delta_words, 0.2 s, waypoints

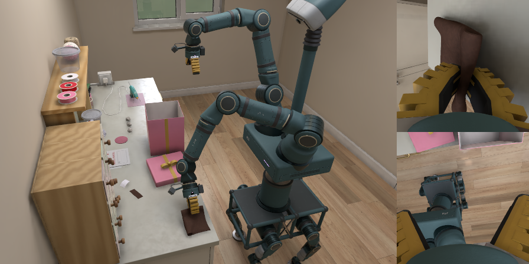R -19 548 1370, 0 100 0, -28 0 96, 87. L -1 1003 889, 20 71 -68, -20 71 68, 5. Camera 1038, 1 55 83, 100 -2 0

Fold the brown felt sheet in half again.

R right 0 L left 1 away 3 tipaway 0 open 30
